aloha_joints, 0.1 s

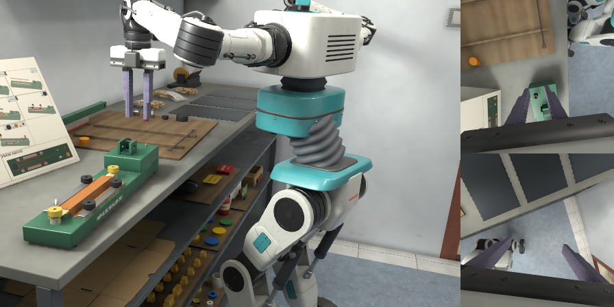R joints 106 80 -83 113 -78 110 -138, 360 -399 198, 0 0 -100, -13 -99 0, 128. L joints 79 109 -65 128 102 -99 -44, 254 454 147, 0 0 -100, -91 -42 0, 37. Torso joints 325. Base. Camera -666 1231 428, 59 -75 -30, -77 -63 5
[1.376, 1.895, -1.132, 2.232, 1.774, -1.733, -0.767, 0.29, 1.846, 1.403, -1.443, 1.973, -1.367, 1.917, -2.406, 1.00, 0.325, 0.000, 0.000, 0.000]

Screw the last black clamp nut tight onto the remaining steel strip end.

[1.343, 1.708, -1.080, 2.237, 1.762, -1.753, -0.429, 0.29, 1.846, 1.403, -1.444, 1.973, -1.366, 1.917, -2.407, 1.00, 0.325, 0.000, 0.000, 0.000]
